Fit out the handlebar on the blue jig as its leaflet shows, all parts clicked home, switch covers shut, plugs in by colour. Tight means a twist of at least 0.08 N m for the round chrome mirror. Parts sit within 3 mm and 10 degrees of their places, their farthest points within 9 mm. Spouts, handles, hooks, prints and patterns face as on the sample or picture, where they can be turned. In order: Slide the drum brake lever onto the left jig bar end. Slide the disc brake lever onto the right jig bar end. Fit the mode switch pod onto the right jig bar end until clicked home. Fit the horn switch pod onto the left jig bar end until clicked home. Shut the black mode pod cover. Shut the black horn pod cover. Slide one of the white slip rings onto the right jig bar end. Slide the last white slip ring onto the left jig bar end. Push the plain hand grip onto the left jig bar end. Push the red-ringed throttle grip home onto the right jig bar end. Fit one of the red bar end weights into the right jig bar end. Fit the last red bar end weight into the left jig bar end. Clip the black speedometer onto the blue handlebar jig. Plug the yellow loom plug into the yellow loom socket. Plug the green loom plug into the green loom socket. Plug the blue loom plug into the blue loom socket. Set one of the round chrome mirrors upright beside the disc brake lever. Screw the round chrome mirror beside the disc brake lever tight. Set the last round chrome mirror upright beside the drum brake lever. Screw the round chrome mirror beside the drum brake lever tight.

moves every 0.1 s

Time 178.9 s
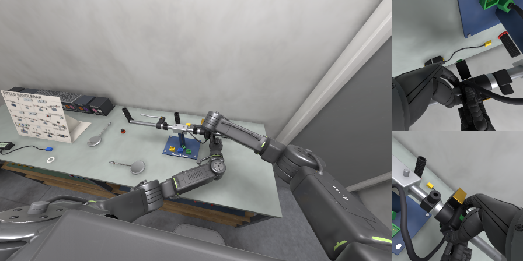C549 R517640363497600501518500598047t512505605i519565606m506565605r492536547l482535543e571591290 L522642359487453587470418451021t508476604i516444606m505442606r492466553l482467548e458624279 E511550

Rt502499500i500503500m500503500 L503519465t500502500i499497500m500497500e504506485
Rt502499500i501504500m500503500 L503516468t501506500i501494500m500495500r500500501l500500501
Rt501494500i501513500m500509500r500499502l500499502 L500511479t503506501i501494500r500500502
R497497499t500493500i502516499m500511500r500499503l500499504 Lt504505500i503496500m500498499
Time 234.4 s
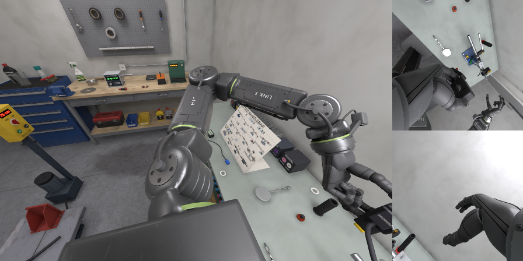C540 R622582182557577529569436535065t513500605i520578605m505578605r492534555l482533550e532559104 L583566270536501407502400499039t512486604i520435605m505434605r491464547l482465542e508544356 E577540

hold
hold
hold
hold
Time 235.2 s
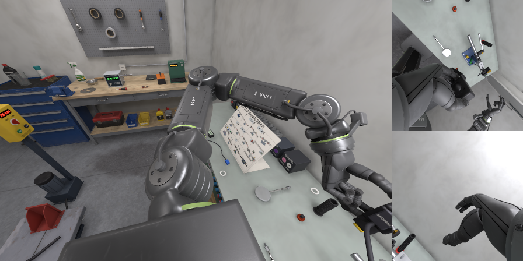C540 R622582182557577529569436535065t513500605i520578605m505578605r492534555l482533550e532559104 L583566270536501407502400499039t512486604i520435605m505434605r491464547l482465542e507544356 E577540

hold
hold
hold
hold
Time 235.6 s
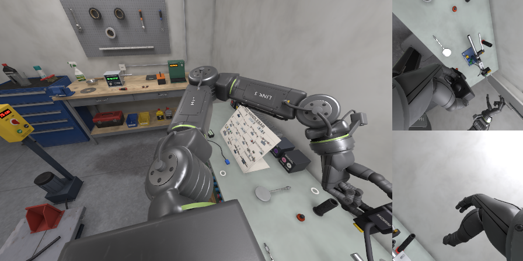C540 R622582182557577529569436535065t513500605i520578605m505578605r492534555l482533550e532559104 L583566270536501407502400499039t512486604i520435605m505434605r491464547l482465542e507544356 E577540

hold
hold
hold
hold
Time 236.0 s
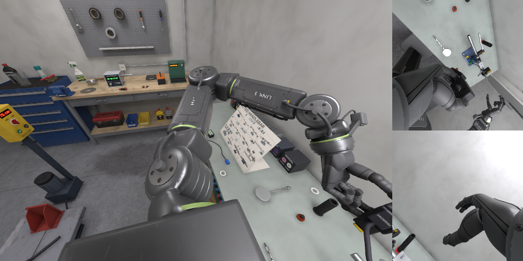C540 R622582182557577529569436535065t513500605i520578605m505578605r492534555l482533550e532559104 L583566270536501407502400499039t512486604i520435605m505434605r491464547l482465542e507544356 E577540

hold
hold
hold
L500501500
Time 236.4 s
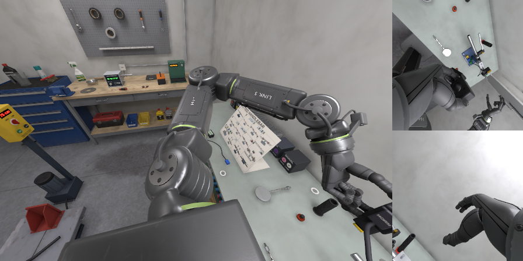C540 R622582182557577529569436535065t513500605i520578605m505578605r492534555l482533550e532559104 L583566270536501407502400499039t512486604i520435605m505434605r491464547l482465542e507544356 E577540

L509512501
L520525503
L529536505
L534542506t503469490i498517497m501517495
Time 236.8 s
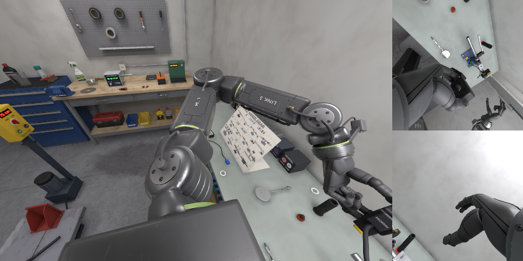C540 R622581182557577529569436535065t513500605i520578605m505578605r492534555l482533550e532559104 L588573271536501407502400499039t512486604i520435605m505434605r491464547l482465542e512546356 E577540

L535545507t504465488i498518496m500518494
L535546507t504462485i498520495m500520493
L535545507e530516491
L535545506e531518489
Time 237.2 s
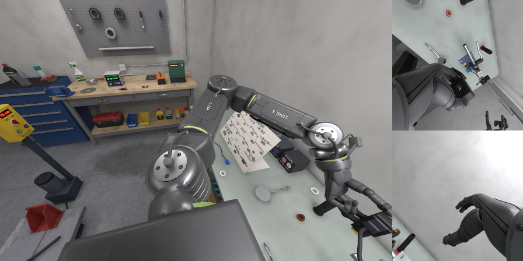C540 R622582182557577529569436535065t513500605i520578605m505578605r492534555l482533550e532559104 L600588273535501406502400500039t512486604i520435605m505434605r491464547l482465542e522551353 E577540

L533546506t504462486e530521488
L530548506499499500500e529525487
L525550505
L520550504
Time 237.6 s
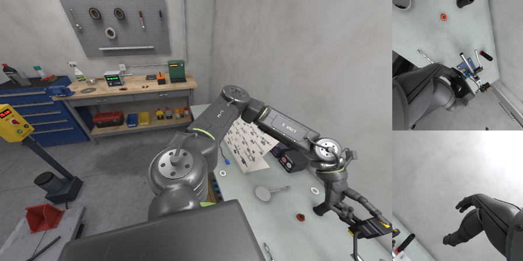C540 R622581182557577529569436535065t513500605i520578605m505578605r492534555l482533550e532559104 L611604274535500406502400500039t512486604i520435605m505434605r491464547l482465542e531559349 E577540

L515551504
L512551503
L511551503
L510551502
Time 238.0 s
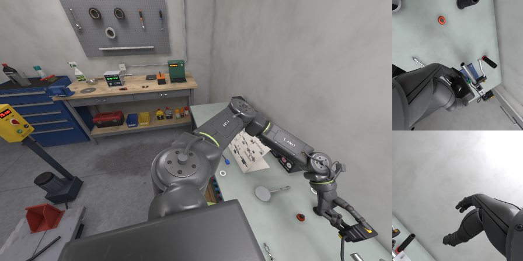C540 R622581182557577529569436535065t513500605i520578605m505578605r492534555l482533550e532559104 L616621275535500407502400501039t512486604i520435605m505434605r491464547l482465542e536569345 E577540

L511548501
L511545499
L512540497
L512536495
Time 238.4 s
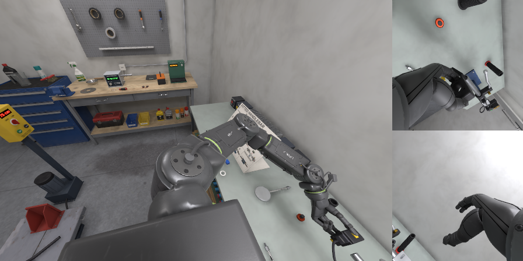C540 R622581182557577529569436535065t513500605i520578605m505578605r492534555l482533550e532559104 L621637275536500407502400501039t512486604i520435605m505434605r491464547l482465542e540580339 E577540

L512532494
L511528494
L507519496t505462485
hold
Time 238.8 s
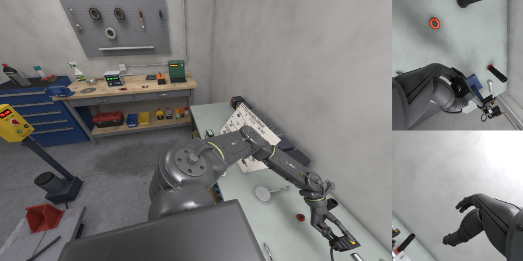C540 R622581182557577529569436535065t513500605i520578605m505578605r492534555l482533550e531559104 L625647273536500407502400501039t512486604i520435605m505434605r491464547l482465542e544587332 E577540

hold
hold
hold
hold
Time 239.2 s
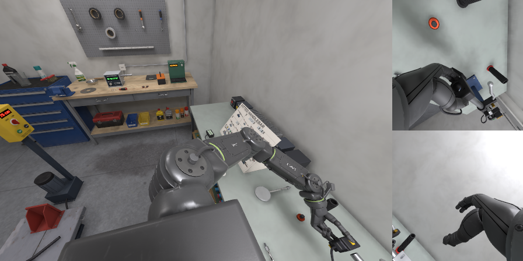C540 R622581182557577529569436535065t513500605i520578605m505578605r492534555l482533550e532559104 L625647273536500407502400501039t512486604i520435605m505434605r491464547l482465542e544588331 E577540

hold
hold
L500499501
hold
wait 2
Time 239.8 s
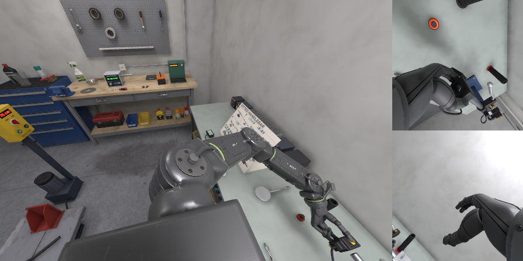C540 R622581182557577529569436535065t513500605i520578605m505578605r492534555l482533550e532559104 L625647273536500407502400500039t512486604i520435605m505434605r491464547l482465542e544588331 E577540

E498500
E486501
E463504
E432507
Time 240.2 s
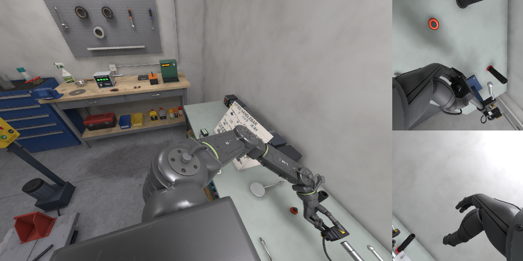C540 R625581193554577534565436541065t513500605i520578605m505578605r492534555l482533550e542559108 L621647284544500410502400501039t512486604i520435605m505434605r491464547l482465542e536588334 E572541

E401511
E374514
E354516
E341517
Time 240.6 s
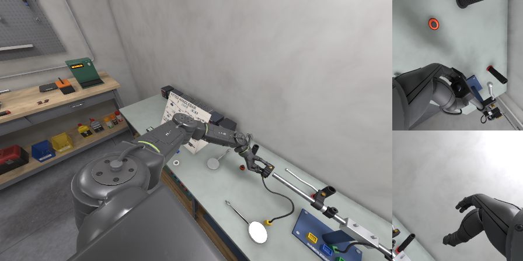C544 R627580262529577557536436568065t513500605i520578605m505578605r492534555l482533550e598558147 L577646339583500445501400501039t512486604i520435605m505434605r491464547l482465542e477586339 E542544

L499499499501500500500 E336517
L499499499 E340517
E353516
E374514
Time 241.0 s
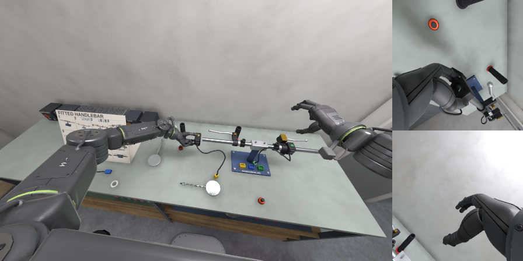C548 R579579335488577563485436576065t513500605i520578605m505578605r492534555l482533550e629556227 L493645364600501509501400501039t512486604i520435605m505434605r491464547l482465542e415585302 E503548

E402511
E435507
hold
hold
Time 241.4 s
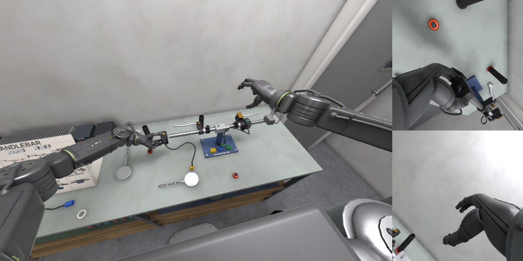C550 R547578353471577557465436569065t513500605i520578605m505578605r492534555l482533550e625555263 L456644357593501536500400501039t512486604i520435605m505434605r491464547l482465542e398584276 E487550

hold
hold
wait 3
L500499498500500498500
L502499499499501496500
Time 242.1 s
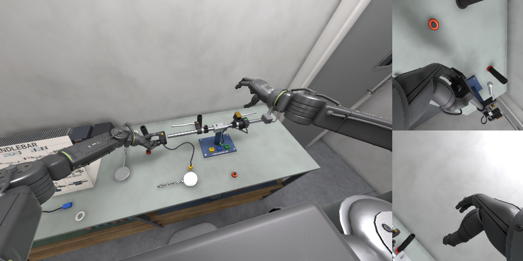C550 R546578354470577556464436568065t513500605i520578605m505578605r492534555l482533550e624555265 L455644356593500537500400501039t512486604i520435605m505434605r491464547l482465542e398584275 E486550

L504500499498501496500
L506500500
L506499500
L507499500
